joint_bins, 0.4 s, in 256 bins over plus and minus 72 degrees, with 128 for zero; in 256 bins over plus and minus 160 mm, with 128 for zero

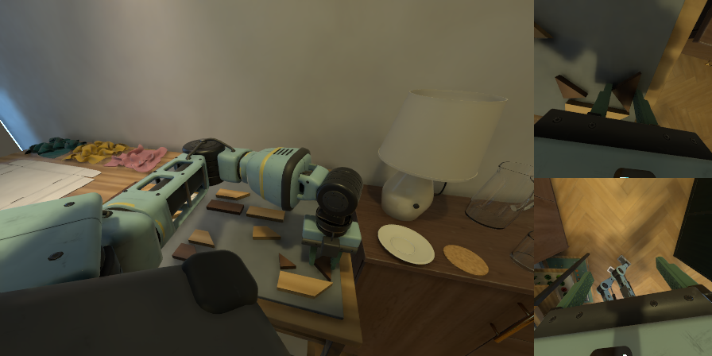R joints 146 96 -92 139 -73 109 -100, 286 -401 148, 1 -1 -100, -57 -82 0, 110. L joints 113 53 -85 119 86 -92 108, 448 232 32, 1 1 -100, 67 -74 0, 38. Torso joints 382. Base. Head 55 32. Camera 175 73 446, 49 69 -53, 82 -57 0

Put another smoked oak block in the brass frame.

128 128 128 128 128 128 128 255 136 134 130 132 136 123 129 0 128 128 128 128 128 128
